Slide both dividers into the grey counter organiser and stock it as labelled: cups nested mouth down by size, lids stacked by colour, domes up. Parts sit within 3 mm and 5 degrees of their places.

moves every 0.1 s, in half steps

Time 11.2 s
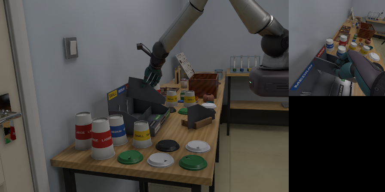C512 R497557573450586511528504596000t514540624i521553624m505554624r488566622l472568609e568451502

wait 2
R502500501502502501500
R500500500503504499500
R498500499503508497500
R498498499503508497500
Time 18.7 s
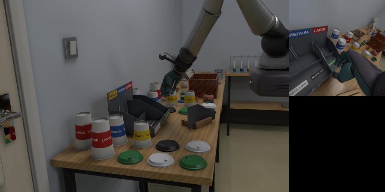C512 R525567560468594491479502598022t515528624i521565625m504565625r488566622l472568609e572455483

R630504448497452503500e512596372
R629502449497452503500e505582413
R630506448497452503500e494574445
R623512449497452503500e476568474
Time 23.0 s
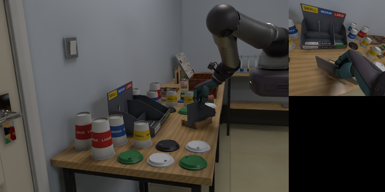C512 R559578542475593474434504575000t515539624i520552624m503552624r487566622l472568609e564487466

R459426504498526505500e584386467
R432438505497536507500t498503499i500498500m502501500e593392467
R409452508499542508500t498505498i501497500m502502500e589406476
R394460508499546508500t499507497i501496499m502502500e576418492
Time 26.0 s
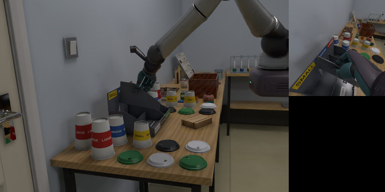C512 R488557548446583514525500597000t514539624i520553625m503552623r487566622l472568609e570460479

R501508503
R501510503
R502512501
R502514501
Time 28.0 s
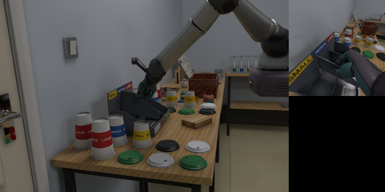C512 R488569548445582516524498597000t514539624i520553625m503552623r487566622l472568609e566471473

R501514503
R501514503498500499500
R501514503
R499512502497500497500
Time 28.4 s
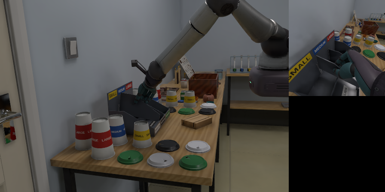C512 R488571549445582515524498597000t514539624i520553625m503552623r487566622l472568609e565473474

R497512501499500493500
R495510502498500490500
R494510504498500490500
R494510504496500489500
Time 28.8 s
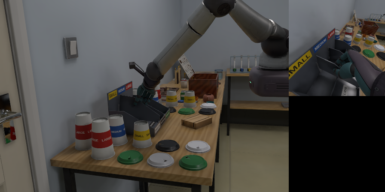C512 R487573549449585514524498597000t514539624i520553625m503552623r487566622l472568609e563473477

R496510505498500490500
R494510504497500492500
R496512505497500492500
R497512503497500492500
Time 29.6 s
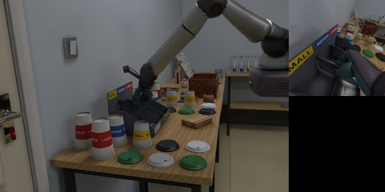C512 R485578549457590511524499597000t514539624i520553625m503552623r487566622l472568609e559473484

R499514502
R499514502499500497500
R501514503
R501514503
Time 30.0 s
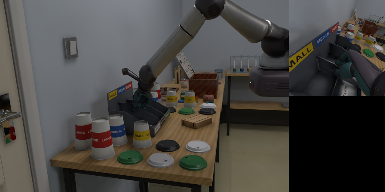C512 R485580549459590511524499597000t514539624i520553625m503552623r487566622l472568609e558474486

R502514501
R502512501
R502510501
hold
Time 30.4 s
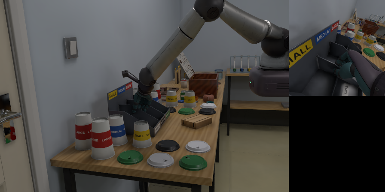C512 R485583549459590511524499597000t514539624i520553625m503552623r487566622l472568609e557476486

hold
Rt500502499i501499499m501500500
Rt500501500i500499500
Rt500499500i499500500m499500500
Rt500498500i499502500m499502500r500503500l500503500
Rt500496500i500504500m499504500r500505500l500505500
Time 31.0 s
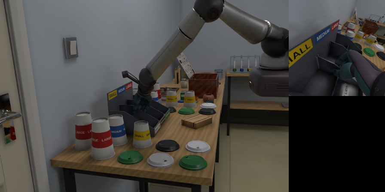C512 R484583549459590511524499597003t513537624i520555625m503554624r487568622l472570609e557476486

Rt501488500i500514500m500510500r500512500l500512500
Rt501478500i500521500m500524501r500516500l500519500
Ri501520501r500513500l500515500
Ri501512500m501514501r500506500l501504499
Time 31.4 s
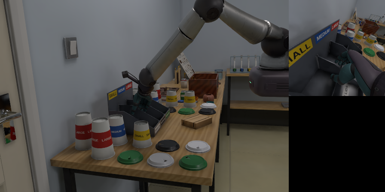C512 R484583549459590511524499597045t514517624i521577626m503577625r487584622l472589609e557476486

Rr500498500l501495500
Rt501499500r500496500l500495500
Rl500497500
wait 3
R502492501
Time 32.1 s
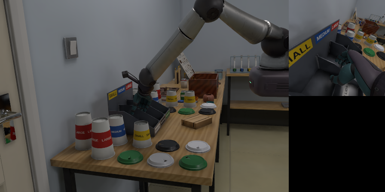C512 R484583549459590511524499597049t515515624i521579625m504579625r487580622l473582609e557476486

R502486501
R502484501
R504486502
R504490502
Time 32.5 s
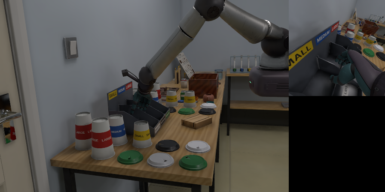C512 R484581549459590511524499597049t515515624i521579625m504579625r487580622l473582609e558475486

hold
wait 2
R502498501
Rt500498500i500503501m500499500
Rt500492501i498510502m500485493r500490497l500497500
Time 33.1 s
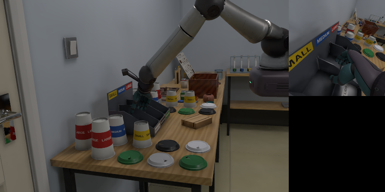C512 R484581549459590511524499597051t515514624i521581626m504578625r487580622l473582609e558474486

Rt500482501i496519501m501469474r501470482l503478496
Rt500478499i495520498m502471461r502463463l506459478
Rt500482497i496515496m501483461r502473451l505463460
Rm501493479r501490464l502481459
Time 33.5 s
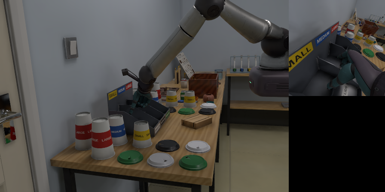C512 R484581549459590511524499597068t515490624i516602625m506545581r489540576l478538578e558474486

Rt500496499m501497493r501499483
Ri500504499m500499495l500502491
Rr500500499l500501496
Rr500500499
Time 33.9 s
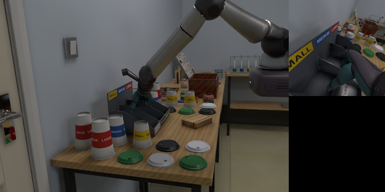C512 R484581549459590511524499597071t515488623i515605624m506543575r490540567l478539561e558474486

Rt500502501i500498501l501500498
R502488501501496498500t500511501i500489501
R503474499501492494500t500512501
R505456485500484489500t500508502i500494501l500500499
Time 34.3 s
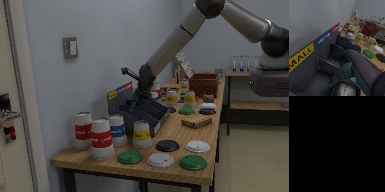C512 R484579549460591510521498598057t515497624i515595625m506543574r490540566l479539560e558473486

R508444466502476486500t500498500i499502500
R513448440502470481500t500498500i499498500
R514460417503466479500i500497500
R517478401501462477500t500501499
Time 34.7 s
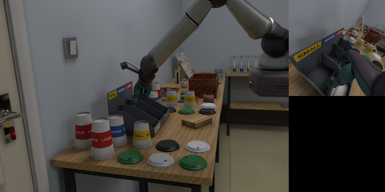C512 R486571539468595505504496600056t515497625i515593626m506543574r490540566l478539559e563464486

R519492392502462475500t500503500e529470484
R519502391502460475500t500507501i500492501e523478486
R519506391502460475500t500522501i501477500m501500497r500500498l501500498e519484486
R518508390502460475500t500501500i500500499m501500500r500501500l501500500e518488484
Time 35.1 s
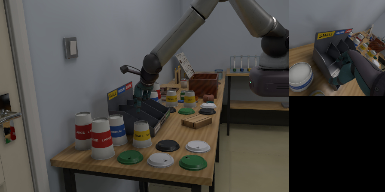C512 R489572521482598501482496598035t515510626i516578626m506543573r490540565l479539558e568460483

R518508388502460475500i500510499m500500501r500500501l500500501e515492485
R518508394503464477500r500500501e510496487
R517510405503466479500t500495499e507498488
R515510426501474483500
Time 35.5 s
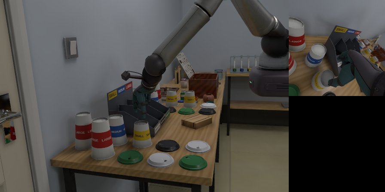C512 R492573504495600500462498592052t515501625i515593626m506543574r490540566l478539560e570459480

R511510446501480487500
R508510466500486491500
R505508483
R503506493
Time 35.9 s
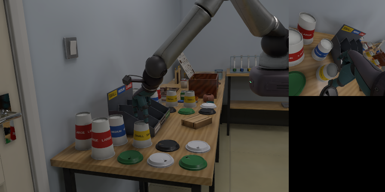C512 R493575498500600500454500589053t515500624i515593626m506543574r490540566l478539560e570459479

R503504497500498500500
R503500499
hold
hold
hold
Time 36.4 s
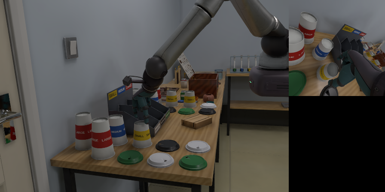C512 R493576498500600500454500589053t515500624i515593626m506543574r490540566l478539560e570460479

R501514503t500502500i500498500
R504528502t500512500i500489500
R504536502i500489500
R502534501t500501500i500499500
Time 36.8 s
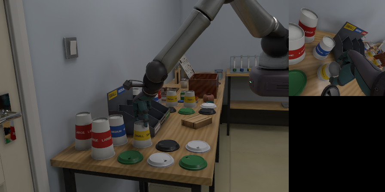C512 R493580498500600500454500589038t515510625i515583626m506543574r490540566l478539560e569462478

R502524501t500505500i500495500m500500497r500501498l501500498
R502516501t500501500i500498500m500501500r499500500l501500500
Rt500506500i500493500m500500498r500500499l500500499
Rt500502500i500499500m500500501r500500501l500500501
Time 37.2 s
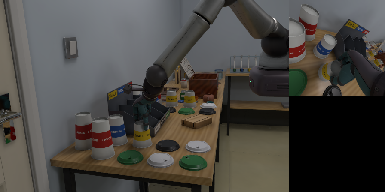C512 R493583498500600500454500589036t515511625i515581626m506543574r490540566l479539559e568465477

Ri500496500
Rt500504499i500495499m500500498r500500498l500500498
Rm500500497r500500497
Rt500507500i500494500m500500497l501500497
R501488503t500505500i500496500m500500497r500500497l501501498
R501470503t500503500i500497500r500501498
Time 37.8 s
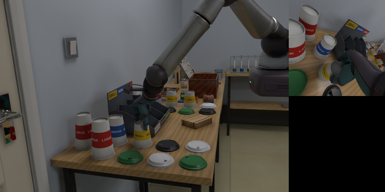C512 R493582498500600500454500589034t515512624i515580626m506544569r490540562l479540556e568465477

R499442506500502500500m500500499
R499412513t500502500i500498500m500500501
R494386519500504500500t500502500m500500502r500500501l500499501
R492374527498506499500t500501500r500500502
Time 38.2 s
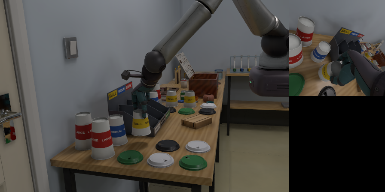C512 R492568500500600500455500589035t515512624i514580626m506544570r490541562l479540556e571457481

R487380534i501499500m500500502l500499502
R483398545500504500500
R474426565501504498500r500500501
R462452588501504498500m500500501e484494552
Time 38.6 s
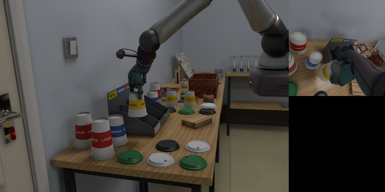C512 R489553507500600500458500591035t515512624i515580626m506544572r490541564l479539558e575449488

R453474608500504500500e468508558
R447486621500506500500l500500501
R447496621r500500501
R450504614500504500500
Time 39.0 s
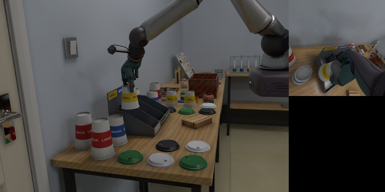C512 R480550526501600500460501592035t515512624i515580626m506544572r490541564l479539558e570451497

R458512595499504502500
R469514571
R481512548
R489506530
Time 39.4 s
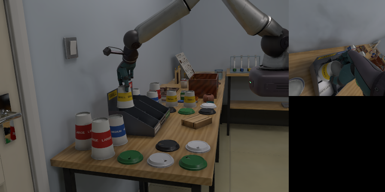C512 R475553538501600499462501592035t515512624i515580626m506544572r490541565l479539559e565455504

R495504517t501501500
hold
Rm500500501
Rt500501500
R504498502
hold
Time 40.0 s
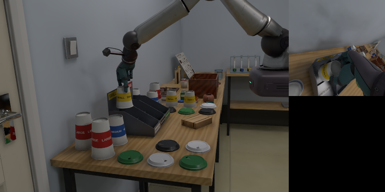C512 R474553539500600499462501592035t515512624i515580626m506544573r490541565l479539559e564456504

hold
R497514501503502499500
R493532501503502497500
R493562501
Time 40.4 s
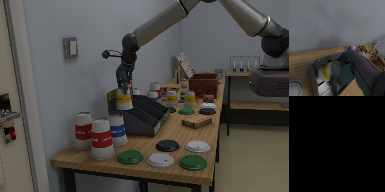C512 R473556539501600501462500593035t515512624i515580626m506544573r490541565l479539559e562458504

R497584503
R501598503
R504598502
R504586502500500500500
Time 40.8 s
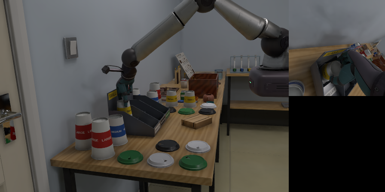C512 R473572539502600501462500593035t515512624i515580626m506544573r490541565l479539559e557467502

R504568500
R502548501
R502534501
R502522501
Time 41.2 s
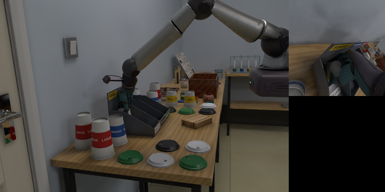C512 R473580539502600501462500593035t515512624i515580626m506544573r490541565l479539559e554473501

R502514501
hold
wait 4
Ri500499500
Rt501500500i500500501
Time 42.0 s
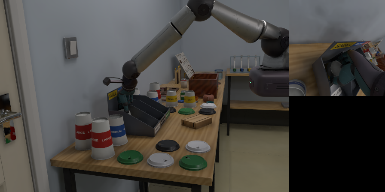C512 R473582539502600501462500593035t515512624i515580626m506544573r490541565l479539559e553474501

Rt500498500i500502500
Rt500495500i500504500
Rt500490500i500511499
Rt500490500i500511500m500500501r500500501l500500501
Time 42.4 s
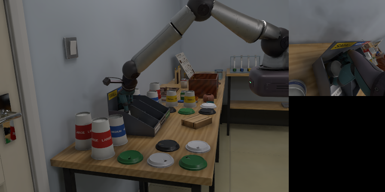C512 R473582539502600501462500593043t515507624i515585626m506544573r490541565l479539559e553474501

Rt500494500
Ri500503500
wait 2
R502488501
R504470502
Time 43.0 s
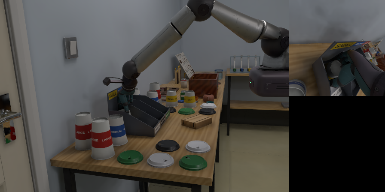C512 R473582539502600501462500593053t515500624i515593626m506544574r490541566l478539560e553474501

R504440502
R504412502e526446516
R510396513
R521398531
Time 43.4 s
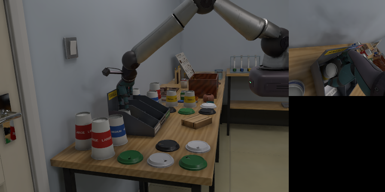C512 R473570539502600501462500593053t515500624i515593626m506544574r490541566l478539560e557466503

R534416552
R546440570
R556466586
R564490602499500502500
